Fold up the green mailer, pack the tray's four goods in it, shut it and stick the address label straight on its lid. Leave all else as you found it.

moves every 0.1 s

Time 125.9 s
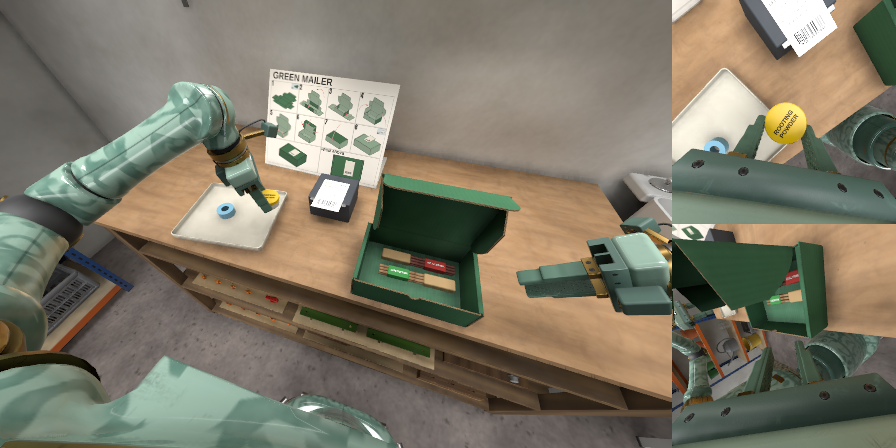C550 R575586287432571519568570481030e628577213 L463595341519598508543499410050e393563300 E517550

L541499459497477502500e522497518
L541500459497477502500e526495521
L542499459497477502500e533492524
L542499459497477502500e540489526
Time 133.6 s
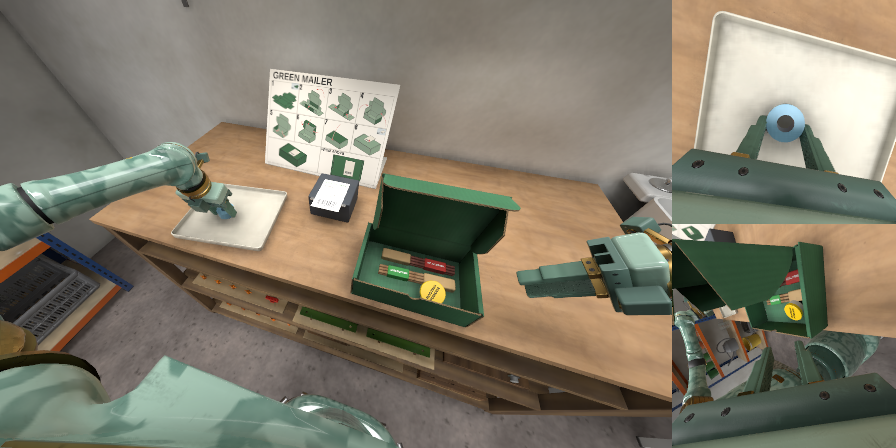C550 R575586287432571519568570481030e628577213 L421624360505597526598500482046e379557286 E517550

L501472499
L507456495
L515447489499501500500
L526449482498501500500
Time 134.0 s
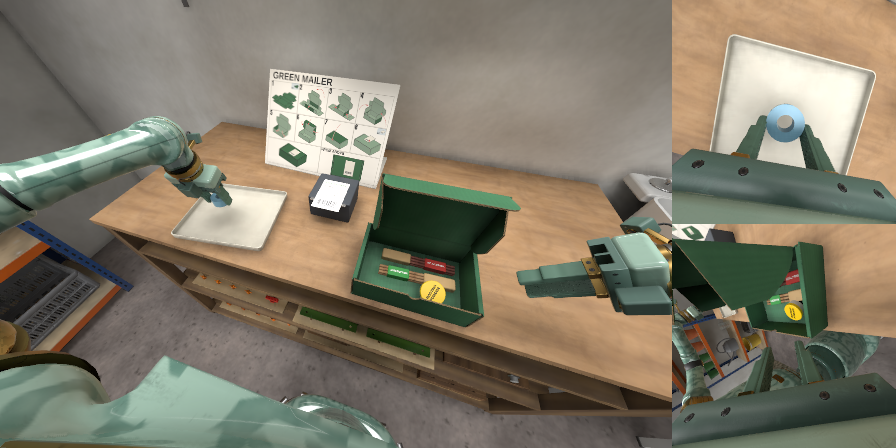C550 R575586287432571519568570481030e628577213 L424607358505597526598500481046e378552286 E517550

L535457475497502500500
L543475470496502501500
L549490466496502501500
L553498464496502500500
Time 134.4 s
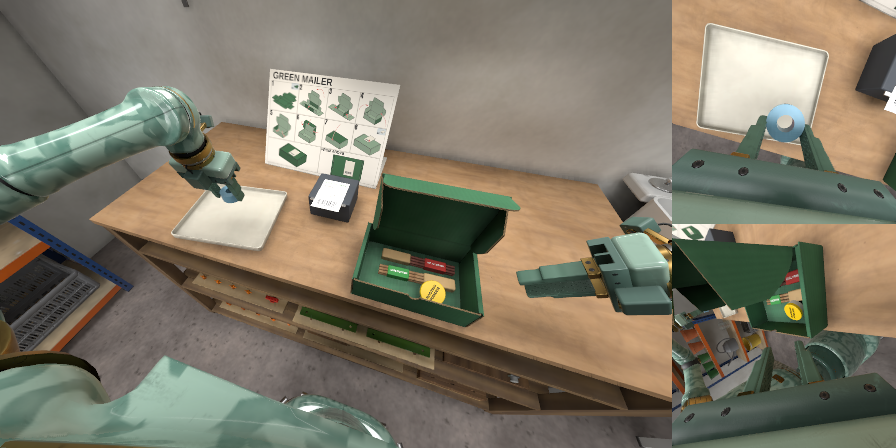C550 R575586287432571519568570481030e628577213 L441595346504598522598501479046e381551291 E517550

L553500463496502500500
L553500463496502501500
L553500463496502501500
L553500463497502500500
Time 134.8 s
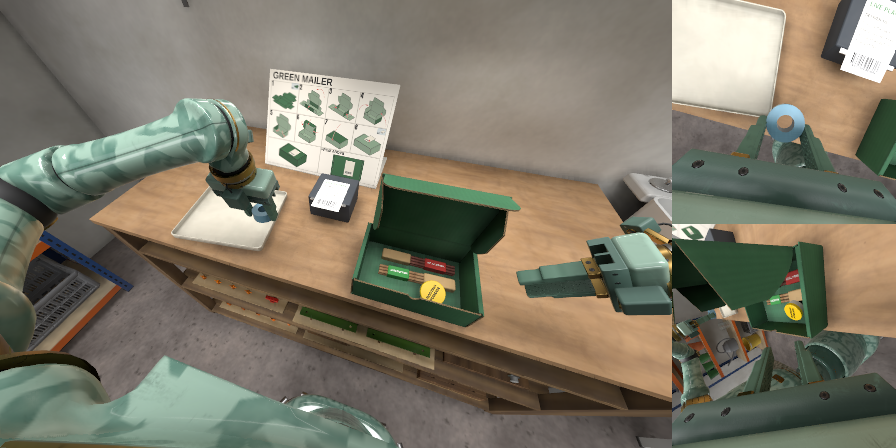C550 R575586287432571519568570481030e628577213 L464595330503599517597501476046e393554303 E517550

L552500463497502500500
L552499464497502500500
L552499464496502500500
L553500466496502500500e558497523
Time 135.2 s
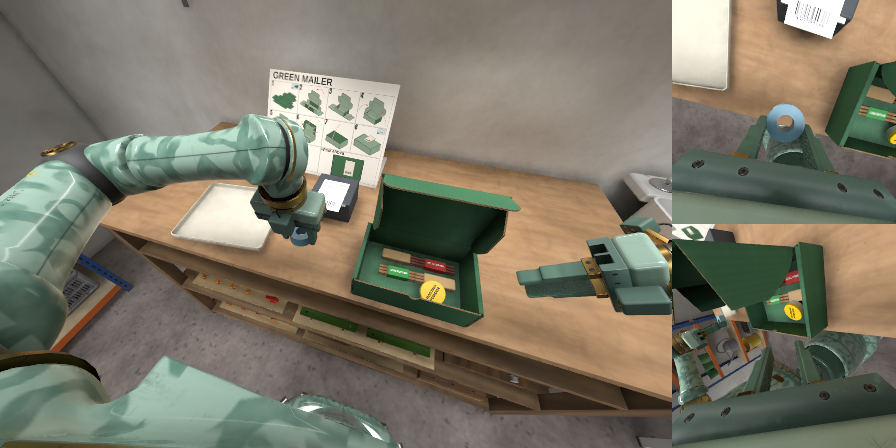C550 R575586287432571519568570481030e628577213 L486595314503599513596501474046e414553316 E517550

L556500470497502500500e562498519
L559500475497502500500e565498513
L559501481e564500506
L556503488503501498500e557503500
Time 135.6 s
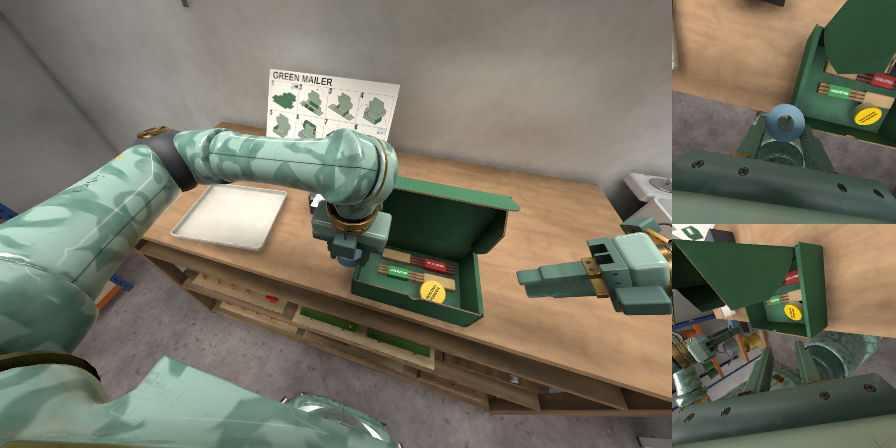C550 R575586287432571519568570481030e627577213 L510595304501600509596501471046e442551322 E517550

L551507494507501496500e549507495
L546513496509500496500e542512492
L540520497508500496500e536519489
L526532499e520531488
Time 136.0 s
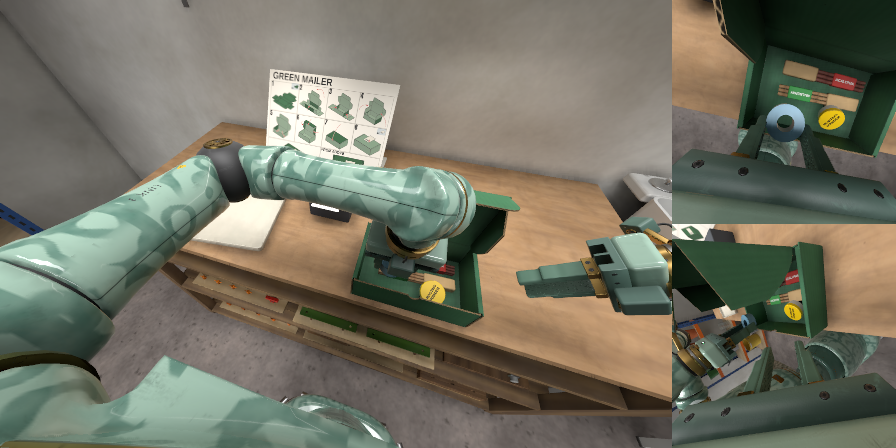C550 R575586287432571519568570481030e627577213 L531601302505598520596501471046e461556319 E517550

L512543500e505540487
L503544500501500499500e497538488
L500538500e495531489
L500528500
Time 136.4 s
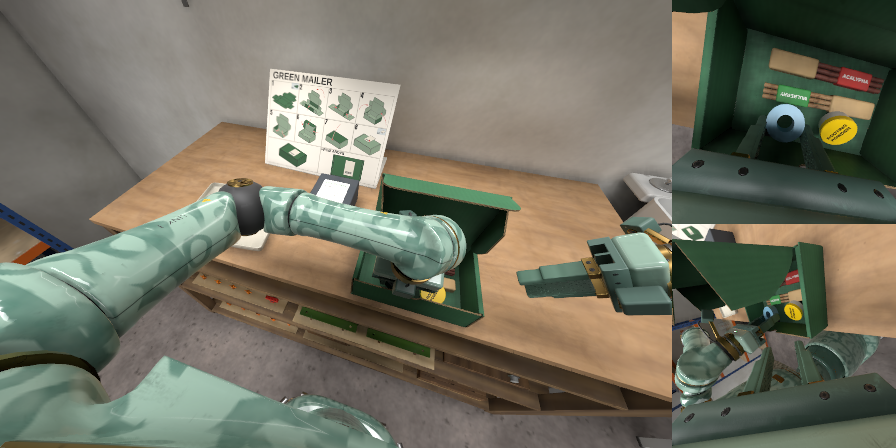C550 R575586287432571519568570481030e628577213 L534618301506598521596500471046e462570314 E517550

L499520501500500500514
L498512500
L499505500
hold
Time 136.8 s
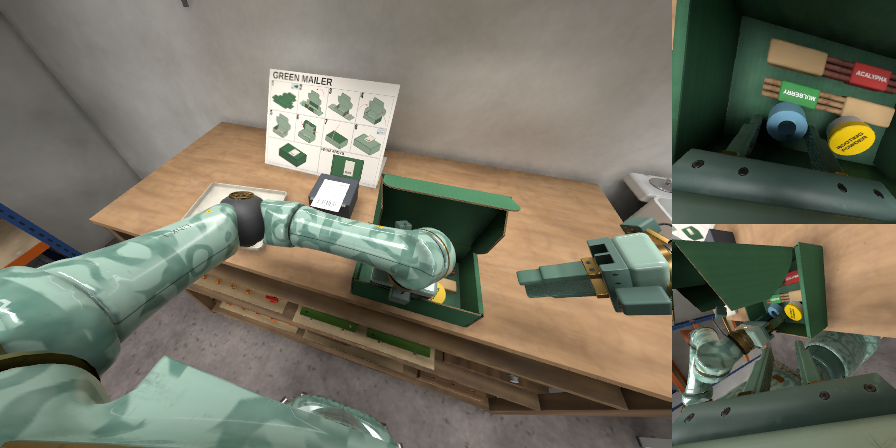C550 R575586287432571519568570481030e627577212 L534624301506598521596500471060e461574312 E517550

hold
hold
R507505521500500500470 L499485499
R515511541 L499468496
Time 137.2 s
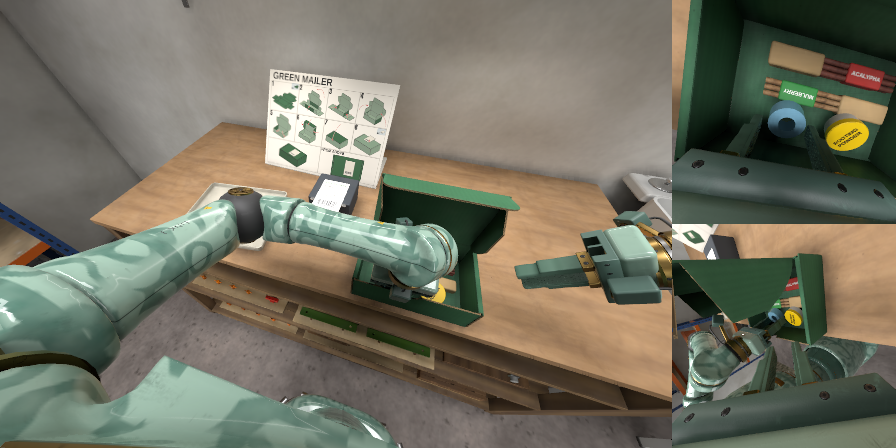C550 R577587293432571519568571481007e627577216 L534619301506597522596500471060e462573313 E517550

R517513550e487509543 L500453492
R517513550e484509544 L501443486500502500500
R517512549501501501500e483505543 L504445484501508499500
R515514548502501504500e482504540 L508453485503516499500
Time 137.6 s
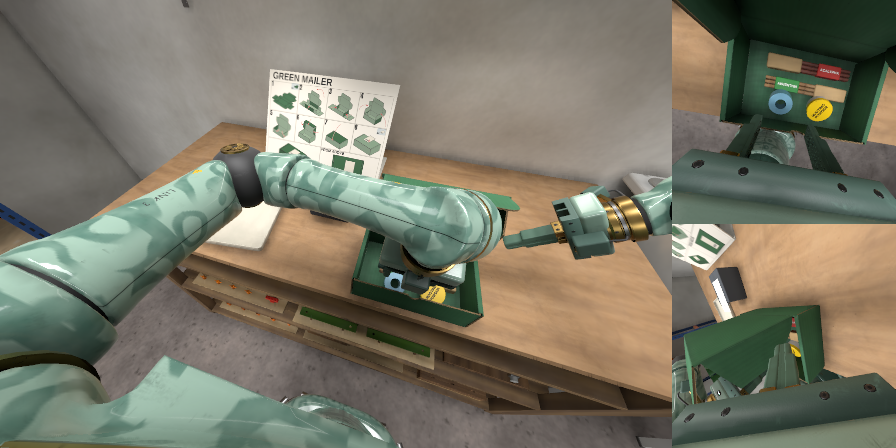C550 R584593315430569519567572482000e621580234 L535597296509597522593500463060e466556318 E517550

R505521541504501511500e477513530 L510460490504522499500
R493529531506501518500e472523519 L511465493505526499500
R482535520507502521500e468530509 L513466495506529499500
R475534511507502520500e469530502 L514468497506528499500
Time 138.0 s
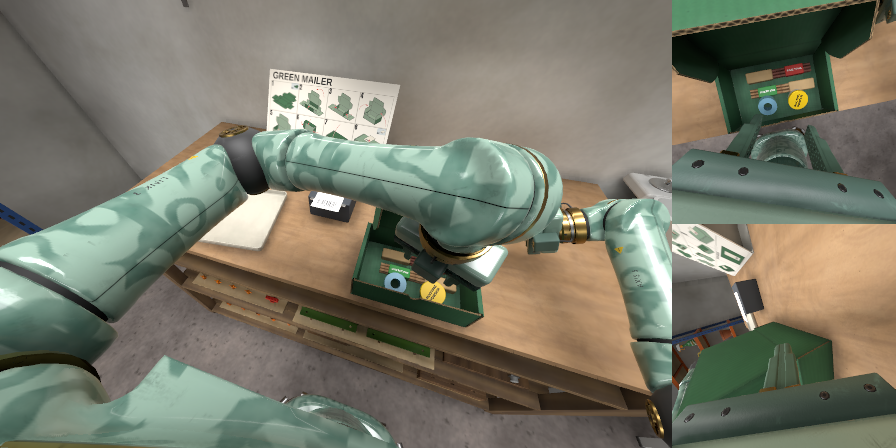C550 R580606326415547523545588487000e609588244 L540582294520595524571503430060e469549318 E517550

R474525505504501513500 L514468499506528498500
R477515502 L515469500505529498500e507505497
R480507497501501500500 L515469501505528498500e510507495
R483505492 L516469501506528498500e512505494
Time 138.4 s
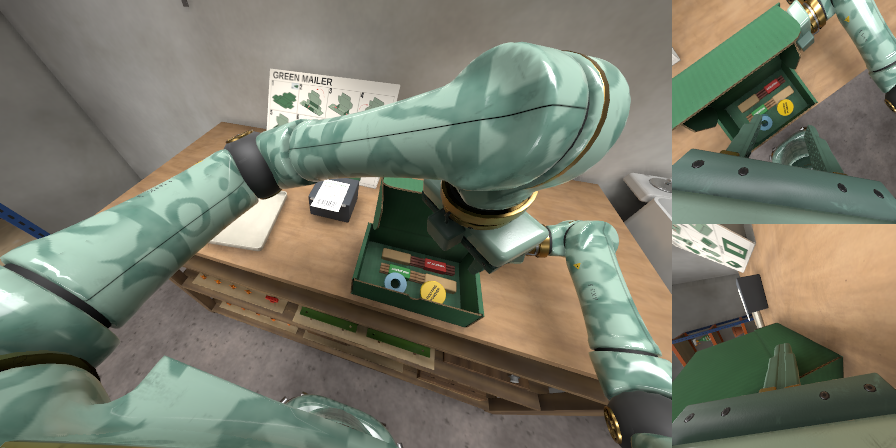C550 R570612326411539525538592490000e602596243 L547568294533592520536508407060e473550316 E517550

R490502493 L517469502506529498500e511500495
R496501497 L517471506506528498500e510498496
L518476513506528498500e509500496
L520482519506527498500e510504494
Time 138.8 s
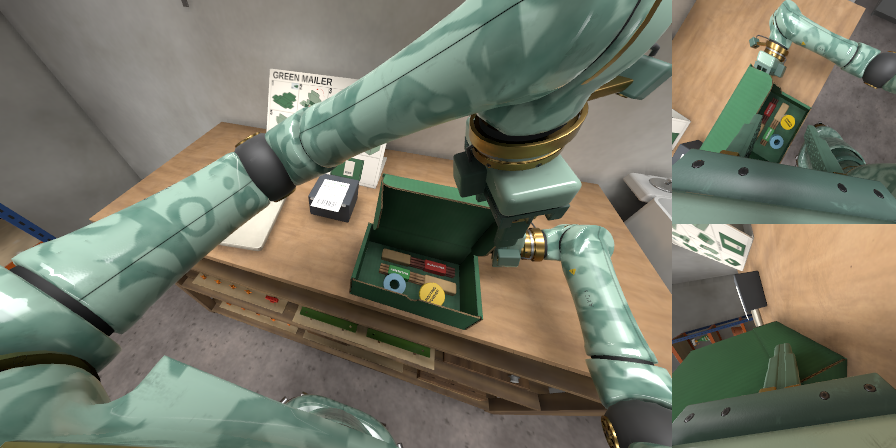C550 R568612325412539525538592490000e601598241 L555557298542590512494516401060e477549314 E517550

L522489527505524498500e510507493
R500499499 L522498535504519498500e511509493
L523510544503511499500
L521519545e510510492
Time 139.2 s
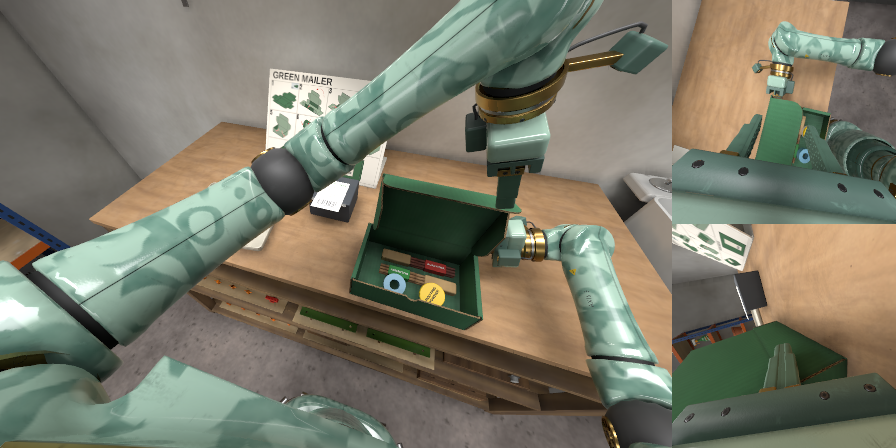C550 R568612325412539525538592490000e601598241 L565558314545589505471520406060e482553311 E517550

L512515529501500499500e503504497
L503505510
hold
hold
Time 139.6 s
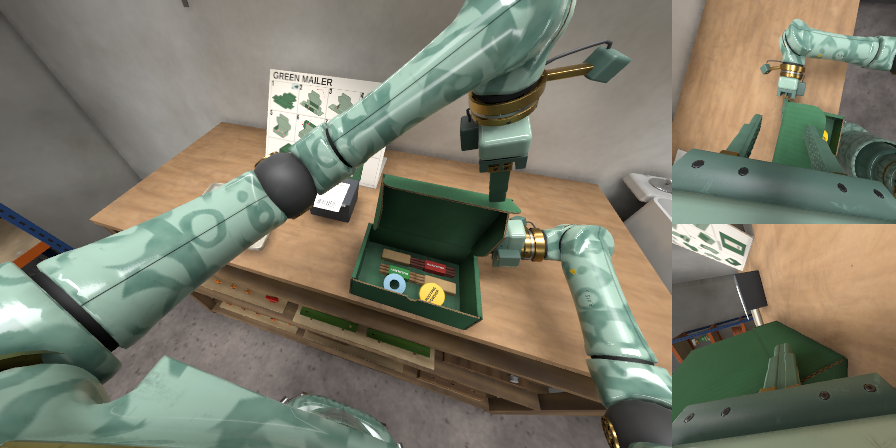C550 R569612325412539525538592490000e601598241 L567560319546589505471521406060e483554310 E517550

L500507497
L498513493
L494514484
L492514475
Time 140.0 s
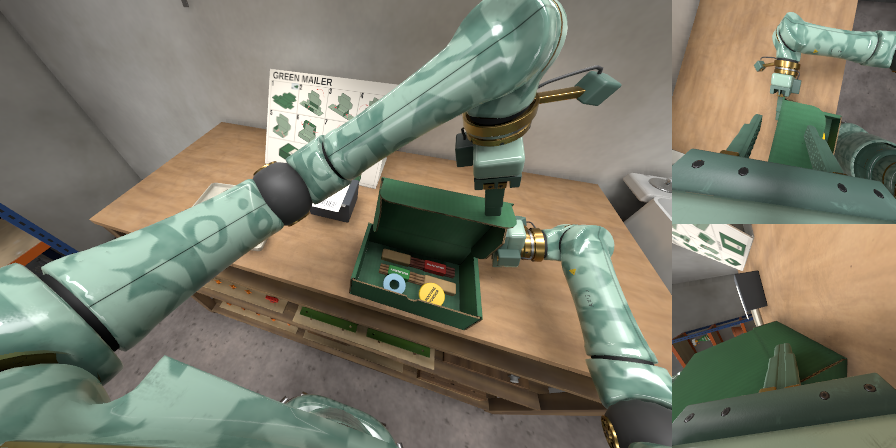C550 R568612325411539525538592490000e601598241 L565565314546589506472521406060e481558310 E517550

L489520467
L488525463
L489527467e492523496
L491526474e494522494
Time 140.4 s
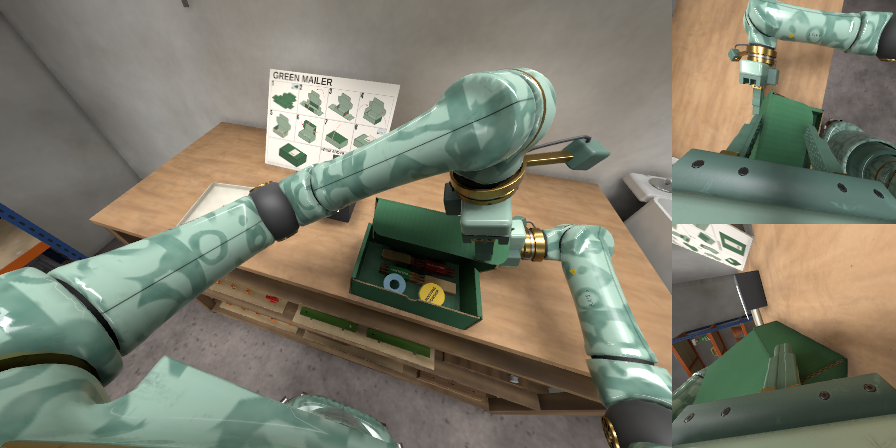C550 R568612325412539525538592490000e601598241 L560576300546588506472521406061e477567310 E517550

L493527478e494522493
L494528482500500501500e494522492
L496527486
L498523492
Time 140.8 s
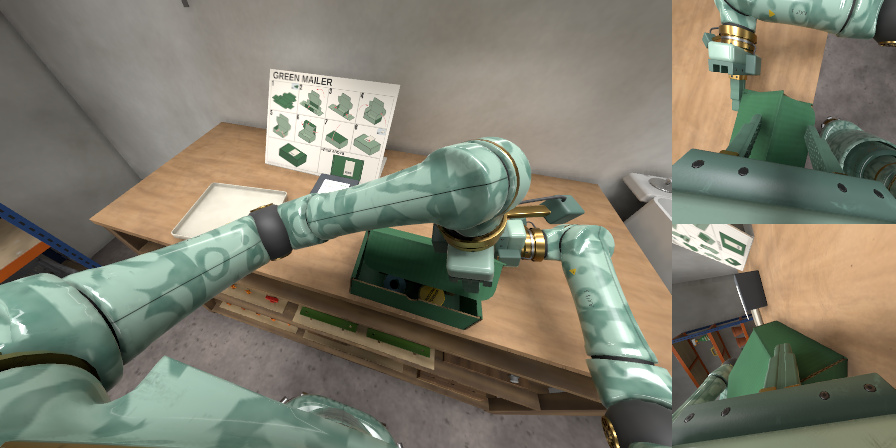C550 R568612325412539525538592490000e601598241 L558586293546589506472521406060e474576307 E517550

L499520500
L501519506
L502517508
L502515507
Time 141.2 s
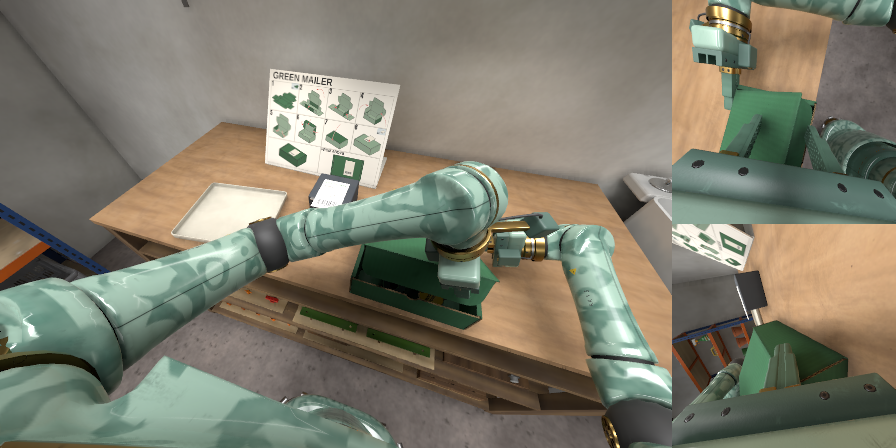C550 R569612325412539525538592490000e601598241 L559594295546589506472521406060e472581304 E517550

L501514504
L500513500e498511493
L499512497e498511493
L498511496e497509494
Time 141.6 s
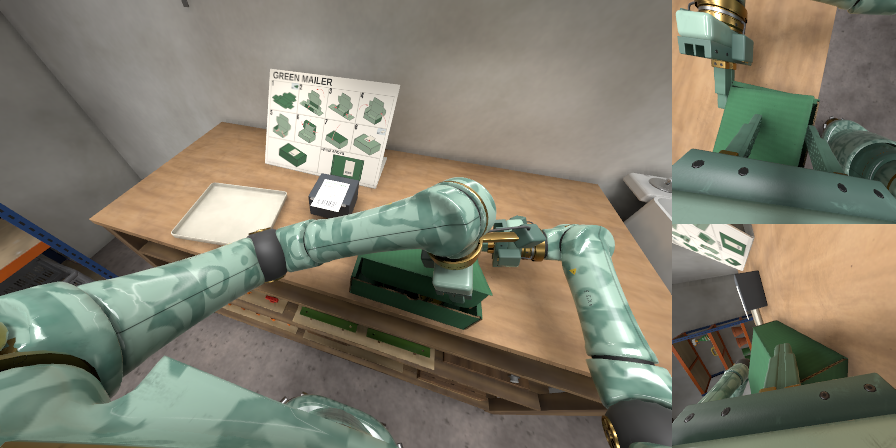C550 R569612325412539525538592490000e601598241 L559599294546589506472522407061e471585302 E517550

L499511497
L499511497499500500505
L499510497
L498509496499500501527
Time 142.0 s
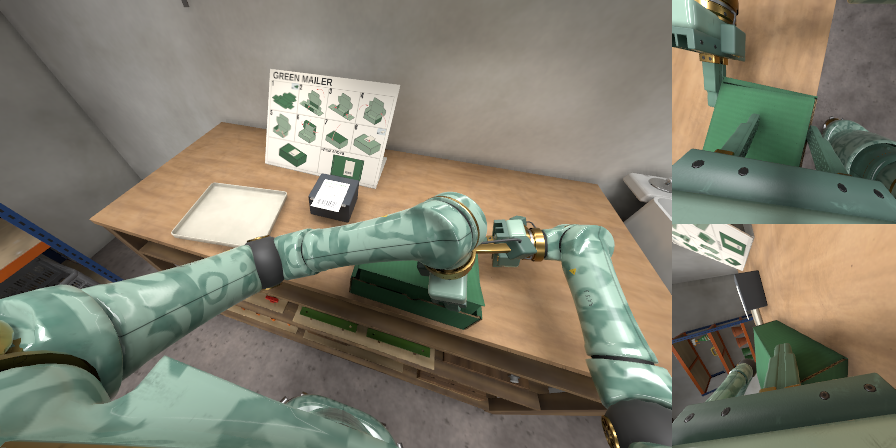C550 R568612325412539525538592490000e601598241 L558603293546588506472521406081e470588300 E517550

L498509496
L499509496
L499512496500500500500
L499514497
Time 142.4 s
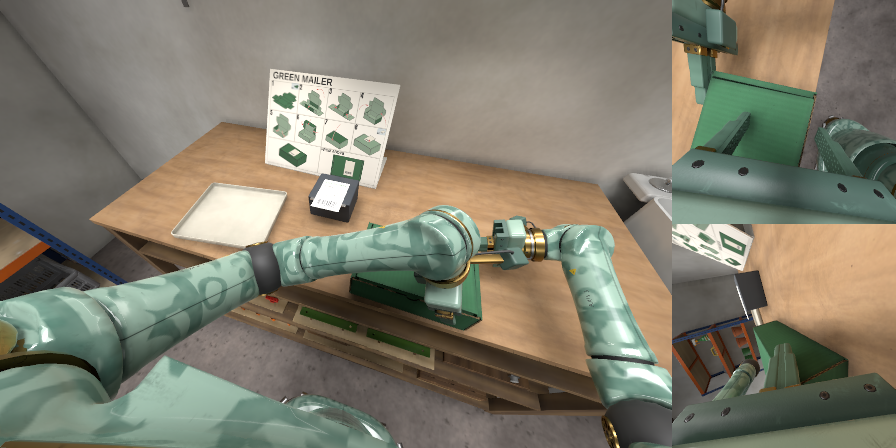C550 R568612325412539525538592490000e601598241 L558607292546589506472521407090e468591298 E517550

L499510498
hold
L500502499
hold
R500496501 L500498499
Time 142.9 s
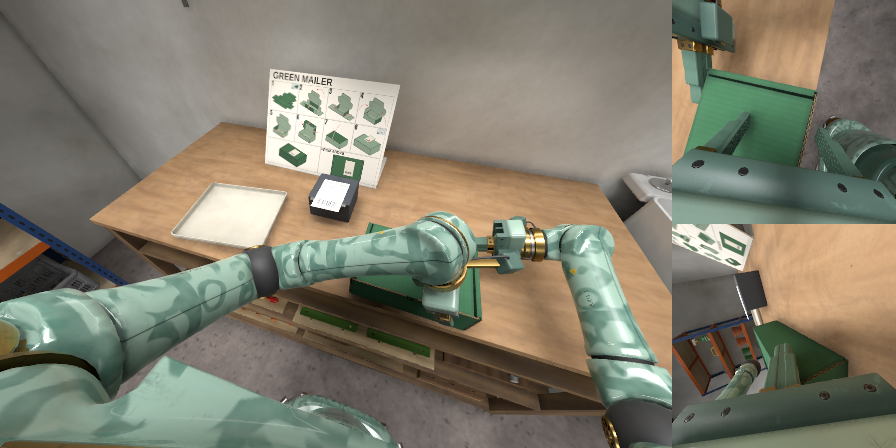C550 R568612325412539525538592490000e601598241 L557609292546588507472522407090e468592297 E517550

R502478505 L500480499
R503460509500499500500 L499459500499500500460
R504455506504495496500 L495447507499500500460e510468521
R505462501508491492500 L490448516498498499460e502468522
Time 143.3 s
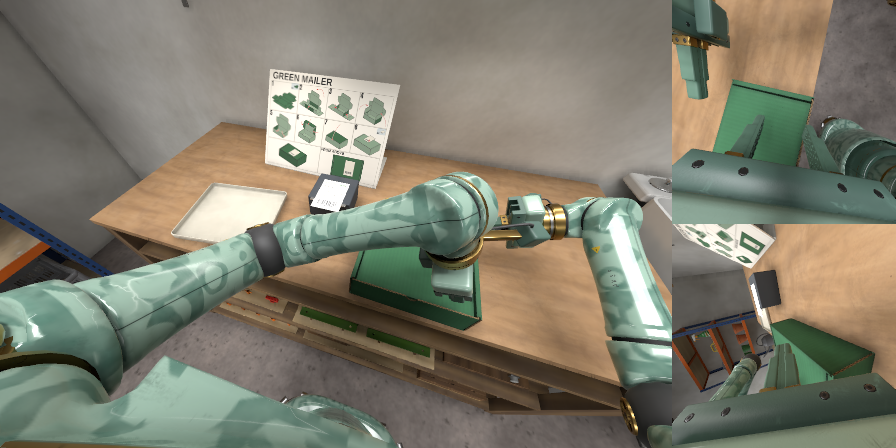C550 R570599328412541524540591493000e605592245 L556595293546589506472521406054e471584303 E517550

R509473499513487489500 L486464521494491493482e486489514
R513484498516483487500 L484484524488484487500
R515492497516482486500 L483496526485481485500
R518495497516482485500 L482498526485480484500
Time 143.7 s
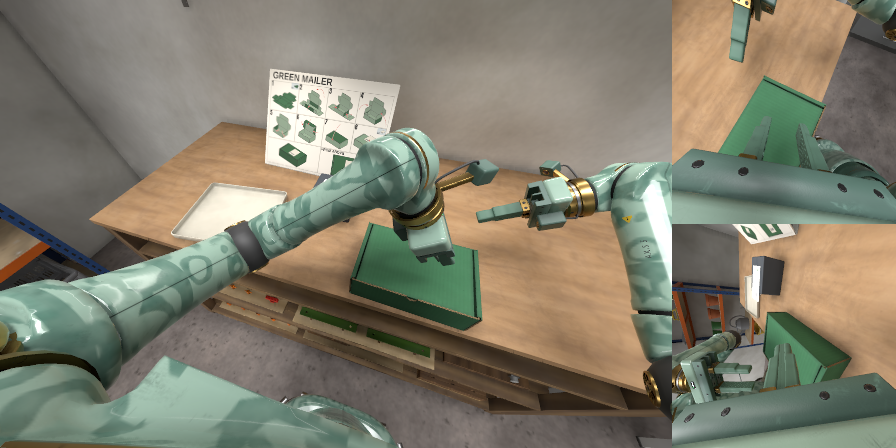C550 R576591327417554513556579527000e609583251 L549585304561579503497506400036e461585305 E517550

R519497496517482484500 L482499525485479483500
R519497496517482484500 L483499525485479483500e474529478
R518498496516482485500 L483499525485480484500e479527476
R519498497516482485500 L483499525485480484500
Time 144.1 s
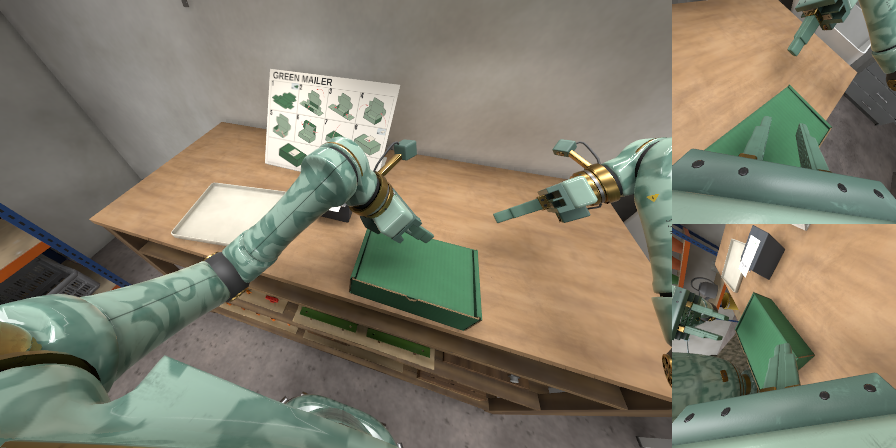C550 R585590326428569507558554560000e611576255 L542585315577563508526480406036e449597297 E517550

R519498497517483485500 L483499525486480484500
R519498497517483484500e506492498 L483499526486479484500
R519498497517482484500e510491495 L484499525485479484500
R519497497517482485500e511491493 L484498524485480484500
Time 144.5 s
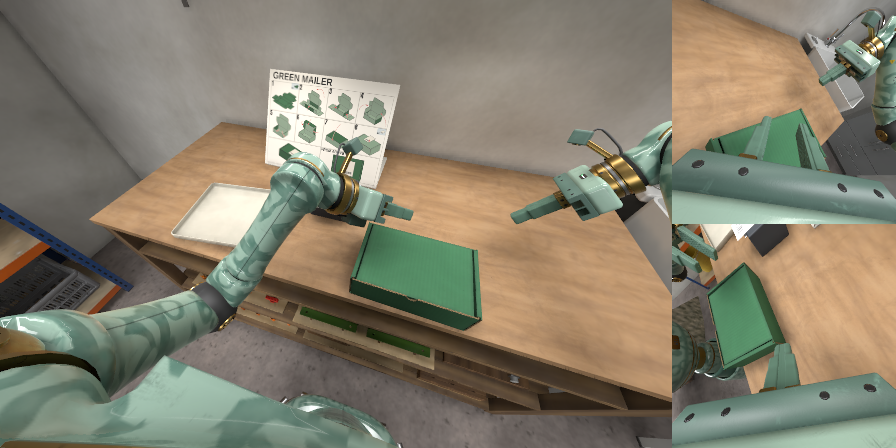C550 R593589325444582509547523585000e614573254 L534584327586547520544451425036e443606286 E517550

R519498496516482485500e509495492 L484499525486480484500
R517497497515484486500 L483498525486480484500
R511498498510490491500 L483499525485479483500e509513472
L483499525485479483500e514511472
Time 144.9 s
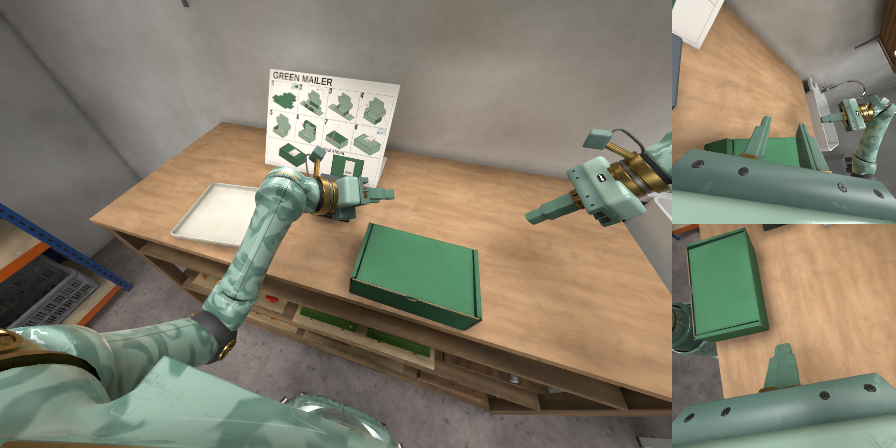C550 R600588324455588515531500595000e617572251 L527583338587532538548426453036e444612275 E517550

L484499525485479484500e517508475
R499500499500500500500 L484498524485479484500e520506478
L484498524485479484500e524504480
L484498525485479484500e528501483
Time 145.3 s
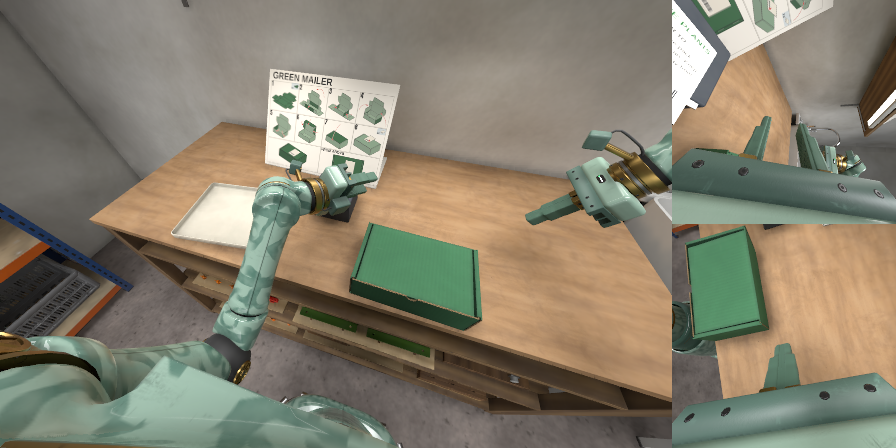C550 R599588324455588515531500595000e616572251 L519583349578523558537408486036e452614266 E517550

R500499500 L484498525485480484500e532498485
L484498525485480484500e526497491
L484498525485479484500e514497499
L485498523486480485500e506498505
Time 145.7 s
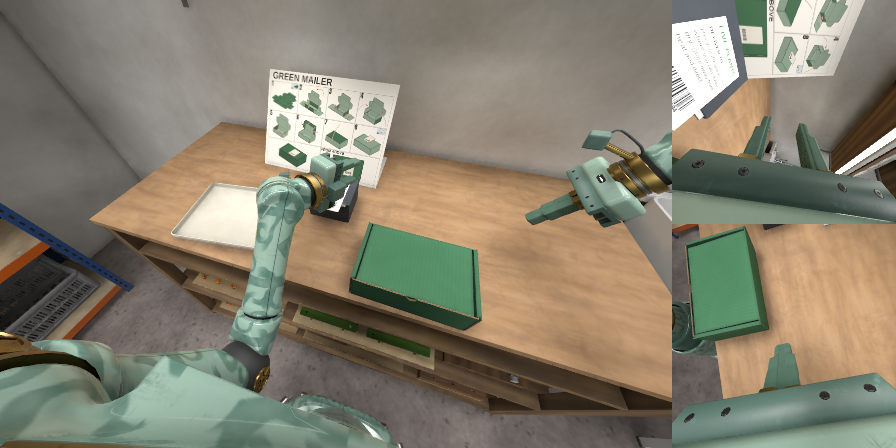C550 R599588324455588515531500595000e616572251 L512583360564521574513402516036e461613263 E517550

L491498514492488491500e503498504
Le502499502
hold
hold
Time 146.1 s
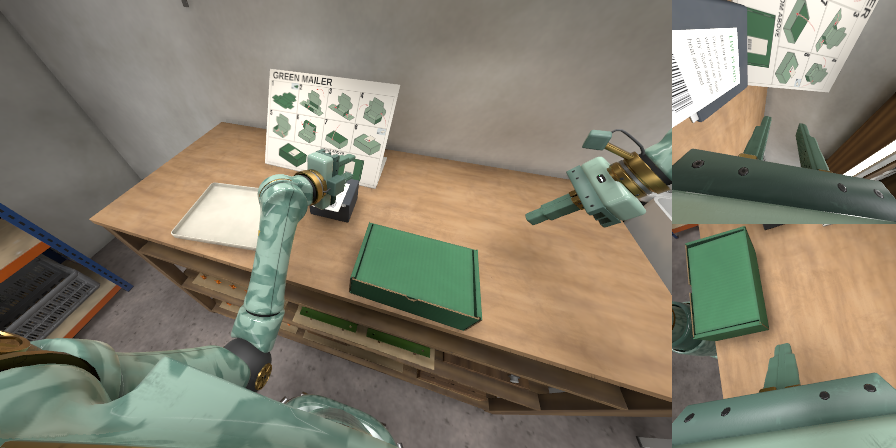C550 R599588324455588515531500595000e616572251 L510582362560521577507403521036e462613264 E517550

hold
hold
L500498499
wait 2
L500499500
hold
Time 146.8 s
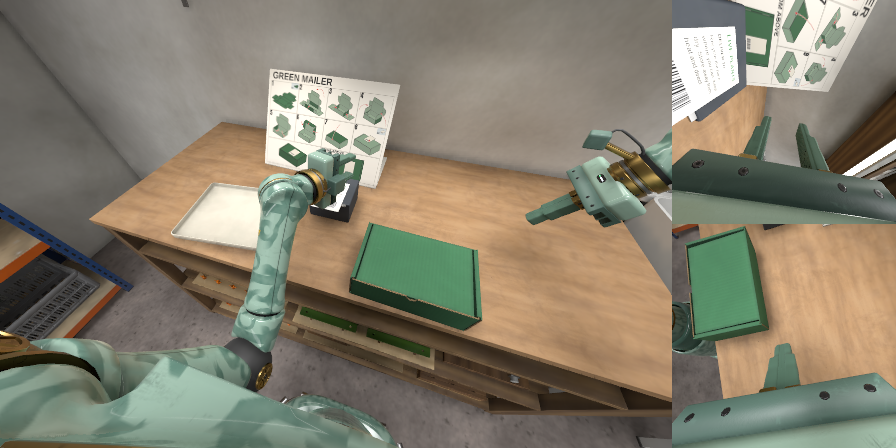C550 R599588324455588515531500595000e616572251 L511582362560521577507403521036e462613264 E517550

hold
Le496500501
Le489501504
Le489502505
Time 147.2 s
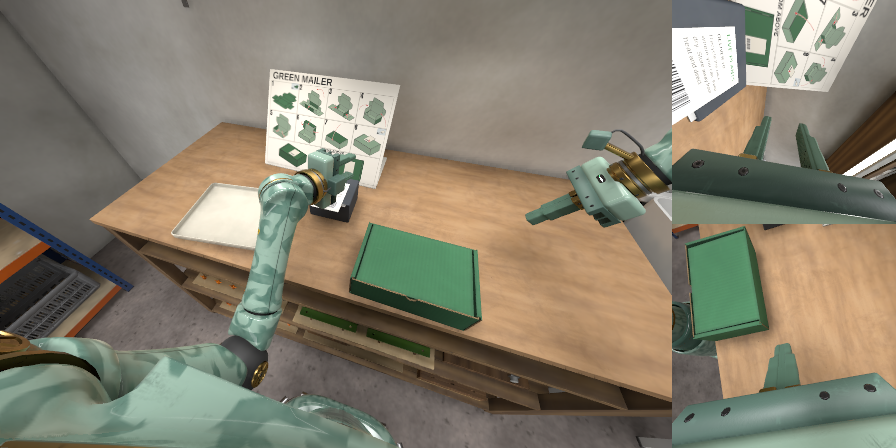C550 R599588324455588515531500595000e616572251 L511582363560521578507403521036e460613265 E517550

hold
hold
hold
hold
B500501500
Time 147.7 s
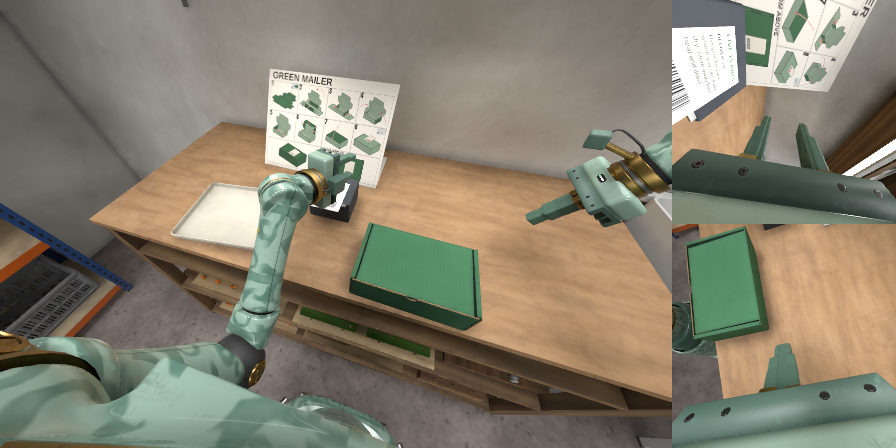C550 R599588324455588515531500595000e616572251 L511582362560521577507403521036e459613265 E517550

B494504500
B482511500
B470518499
B462524498
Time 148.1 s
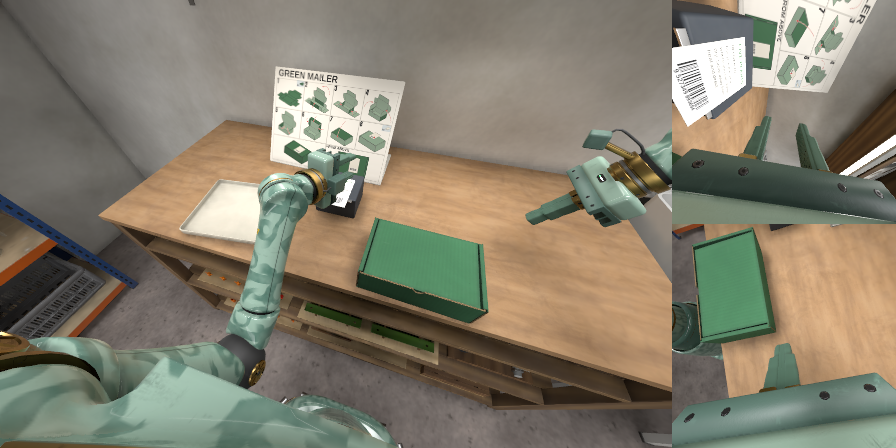C550 R599588324455588515531500595000e616572251 L510582362560521577507403521036e458613265 E517550

B459526498
B461524499
B469519500
B480512500
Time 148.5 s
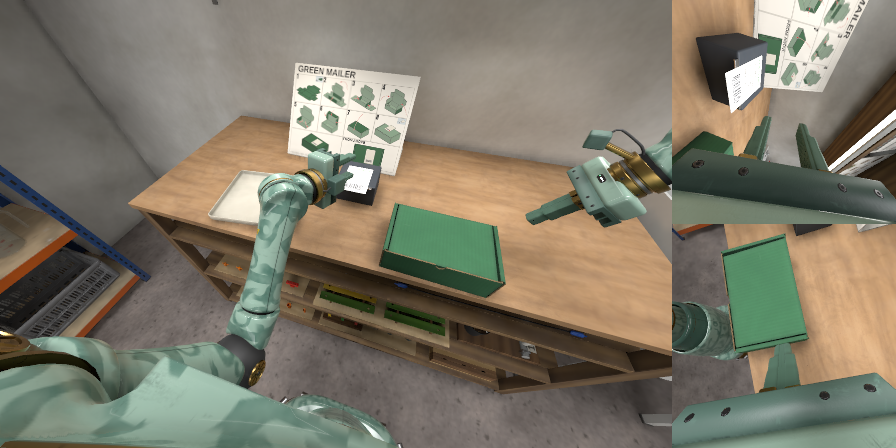C550 R600588324455588515531500595000e617572252 L511582363560521577507402521036e459613266 E517550

hold
hold
hold
hold
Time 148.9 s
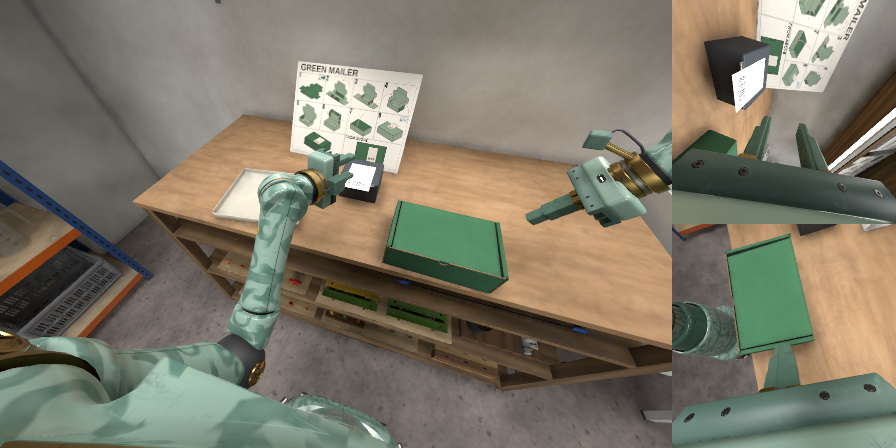C550 R599588324455588515531500595000e616572251 L511582362560521577507403521036e458613265 E517550

hold
hold
hold
hold
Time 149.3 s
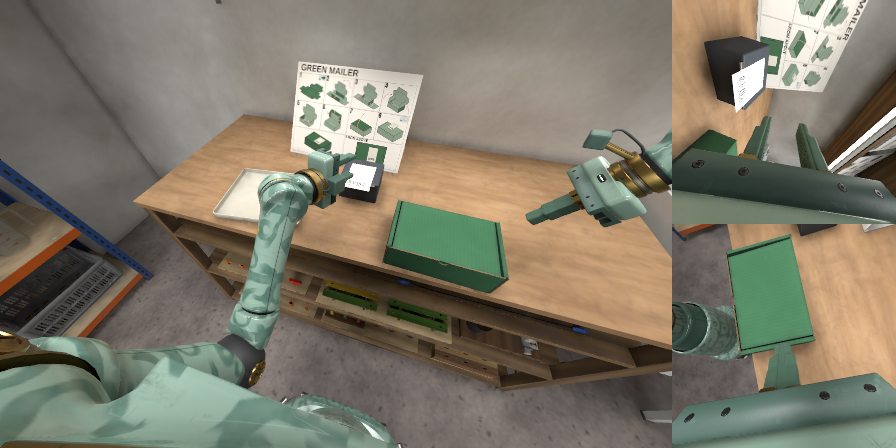C550 R599588324455588515531500595000e616572251 L511582362560521577507403521036e459613265 E517550

hold
L501521502
L502542505
L501551506500499500500
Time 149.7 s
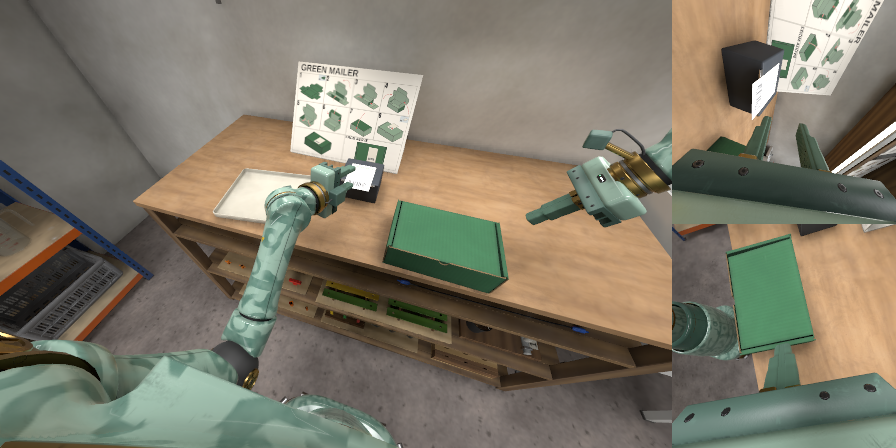C550 R599588324455588515531500595000e616572251 L511594364560521578507403521036e456615262 E517550

L501546505
L501529502
L500510500
hold
